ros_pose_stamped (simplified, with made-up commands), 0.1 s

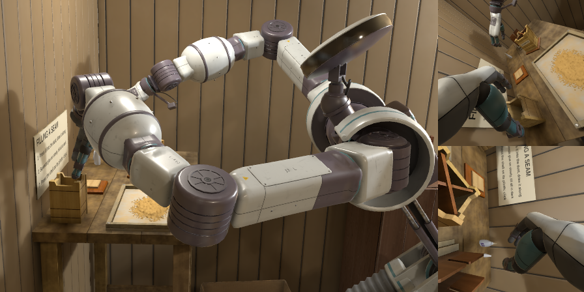R 850 -414 1007, 49 -49 -72, 74 67 4, 43, tips 21 26 153, 30 89 155, 6 89 155. L 836 59 1005, 31 3 -95, -17 98 -3, 102, tips 22 3 153, 30 -119 155, 6 -119 154. Base. Camera 446 1395 1444, 2 -96 -27, -100 -3 4
right_pose: {position: {x: 0.8499, y: -0.4135, z: 1.0069}, orientation: {x: 0.383, y: 0.845, z: -0.134, w: 0.348}}
right_gripper: {position: 0.0431}
right_thumb: {thumb_x: 0.0215, thumb_y: 0.0256, thumb_z: 0.1532}
right_index: {index_x: 0.0297, index_y: 0.0888, index_z: 0.1549}
right_middle: {middle_x: 0.0059, middle_y: 0.0892, middle_z: 0.1545}
left_pose: {position: {x: 0.8355, y: 0.0590, z: 1.0048}, orientation: {x: -0.088, y: 0.983, z: -0.001, w: 0.158}}
left_gripper: {position: 0.1017}
left_thumb: {thumb_x: 0.0216, thumb_y: 0.0032, thumb_z: 0.1532}
left_index: {index_x: 0.0298, index_y: -0.1190, index_z: 0.1546}
left_middle: {middle_x: 0.0059, middle_y: -0.1188, middle_z: 0.1544}
base: {forward: 0.0000, left: 0.0000, turn_left: 0.000}

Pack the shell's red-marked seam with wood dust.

right_pose: {position: {x: 0.8796, y: -0.3936, z: 0.9651}, orientation: {x: 0.333, y: 0.847, z: -0.146, w: 0.388}}
right_gripper: {position: 0.0404}
right_thumb: {thumb_x: 0.0215, thumb_y: 0.0276, thumb_z: 0.1532}
right_index: {index_x: 0.0297, index_y: 0.0872, index_z: 0.1549}
right_middle: {middle_x: 0.0059, middle_y: 0.0875, middle_z: 0.1545}
left_pose: {position: {x: 0.8503, y: 0.0598, z: 1.0009}, orientation: {x: -0.013, y: 0.985, z: -0.001, w: 0.173}}
left_gripper: {position: 0.1023}
left_thumb: {thumb_x: 0.0218, thumb_y: 0.0036, thumb_z: 0.1531}
left_index: {index_x: 0.0298, index_y: -0.1190, index_z: 0.1551}
base: {forward: 0.0000, left: 0.0002, turn_left: 0.000}
